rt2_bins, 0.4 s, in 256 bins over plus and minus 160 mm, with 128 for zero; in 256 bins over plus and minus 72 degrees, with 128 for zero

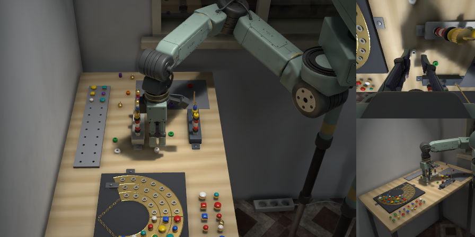R 662 10 855, -1 -1 -100, -1 -100 1, 27. Camera 652 953 1731, -4 -76 -65, -100 3 2

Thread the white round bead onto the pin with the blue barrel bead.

0 130 130 120 128 129 127 199
